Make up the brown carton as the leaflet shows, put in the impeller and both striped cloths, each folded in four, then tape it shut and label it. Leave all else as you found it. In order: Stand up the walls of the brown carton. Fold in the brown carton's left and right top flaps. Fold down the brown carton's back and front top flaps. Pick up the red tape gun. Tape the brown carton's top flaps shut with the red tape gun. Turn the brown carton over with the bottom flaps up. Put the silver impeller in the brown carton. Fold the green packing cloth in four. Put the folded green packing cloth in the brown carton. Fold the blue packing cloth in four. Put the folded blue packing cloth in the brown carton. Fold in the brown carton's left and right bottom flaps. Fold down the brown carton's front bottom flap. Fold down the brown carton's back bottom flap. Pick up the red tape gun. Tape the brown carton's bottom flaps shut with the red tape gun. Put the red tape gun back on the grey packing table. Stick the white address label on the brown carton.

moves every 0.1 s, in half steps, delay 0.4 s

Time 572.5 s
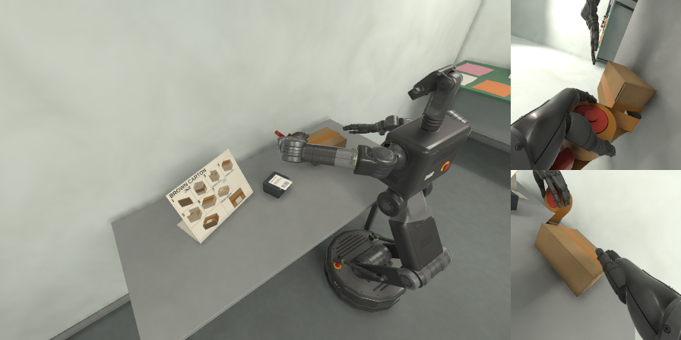C542 R643741567468594512423467554029t555604574i527643596m504653602r482645597l459625583e752708528 L547730548502578563412531464096t519506625i522400626m501391623r486392621l473396602e525660445

R587494545494492499500
R587494545494492499500e521456487
R586494544494492499500
R566494533494492499500
R536494518
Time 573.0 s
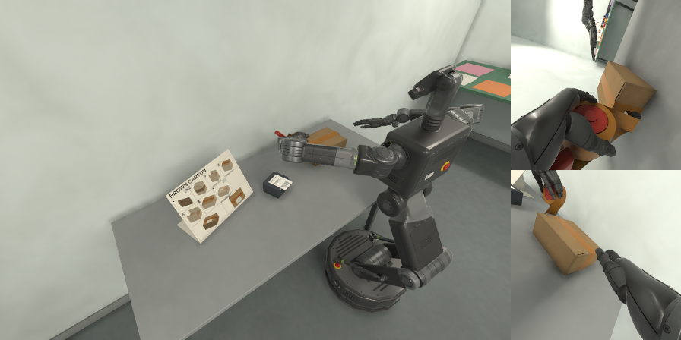C542 R664741578469595505419471550029t555604574i527643596m504653602r482645597l459625583e764684528 L548730548502578563412531464096t519506625i522400626m501391623r486392621l473396602e525660445

hold
hold
hold
hold
R500498496
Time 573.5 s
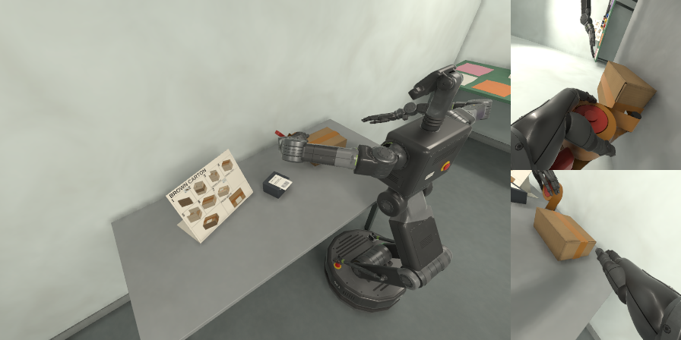C542 R679740586470595500416474547029t555604574i527643596m504653602r482645597l459625583e768677526 L548730548502578562412531464096t519506625i522400626m501391623r486392621l473396602e525660445

hold
R500496496
hold
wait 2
L498484478496494491500
L498470460492486482500
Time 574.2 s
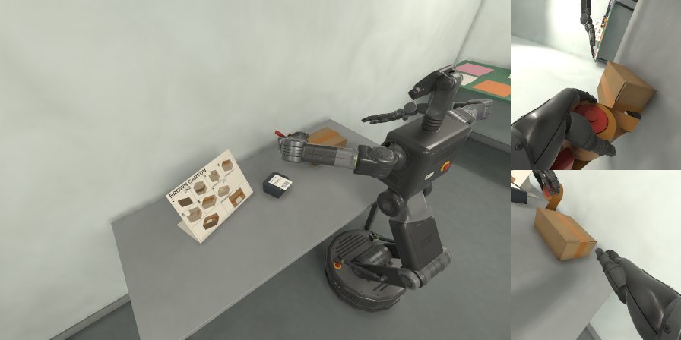C542 R679740586470595500416474547029t555604574i527643596m504653602r482645597l459625583e768677526 L548730548502578562412531464096t519506625i522400626m501391623r486392621l473396602e525660445

L494462446489482475500e488490440
L495462444489484475500e489498434
R499498497 L494464446489484475500e492496436
L495464444489484475500e494498433
L494478437487482474500e496508429
L492492429486482472500e499520421
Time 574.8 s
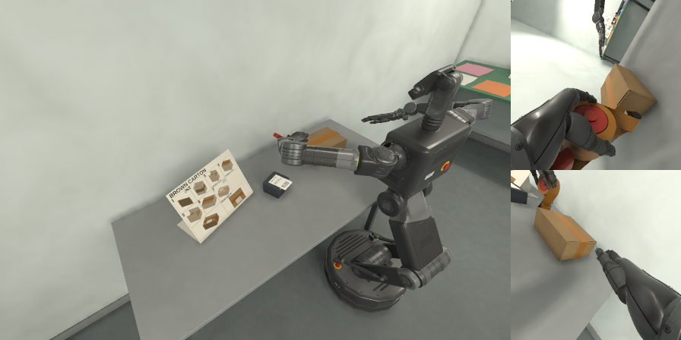C542 R679740586470595500416474547029t555604574i527643596m504653602r482645597l459625583e768677526 L547726541506581558420539455096t519506625i522400626m501391623r486392621l473396602e524658438

L491500422486482472500e502524419
L491502419486482472500e508522417
L492502420486482472500e514522418
L491504422486482472500e518520419
L493502423486482472500t492456500m502516501l504508503e522520420
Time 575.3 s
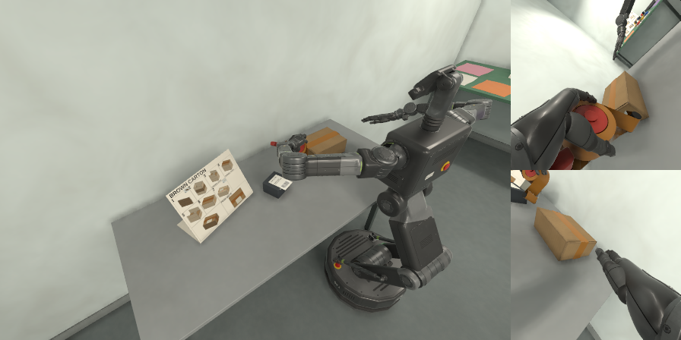C542 R679740586470595500416474547029t555604574i527643596m504653602r482645597l459625583e768677526 L546721525517584551437549439096t519506625i522400626m501391623r486391621l473396602e523659420

L491502422486482472500e525516420
L491504422484482471500l504506503
L490504421484480471500l504504502
L491504422486482472500l504506503
L490506423485482473500l505511505
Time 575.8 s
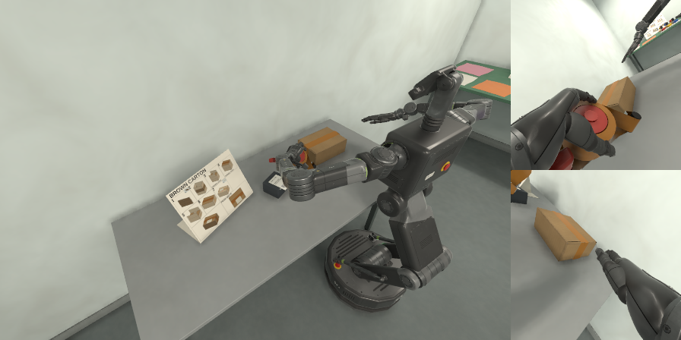C542 R679740586470595500416474547029t555604574i527643596m504653602r482645597l459625583e768677526 L544723506530584545461554426096t519506625i522400626m501391623r486391621l473397603e526664400

L489518425485482473500
L487530429485482473500
L486538428486482472500
L486538428485482473500
L486538428485482473500
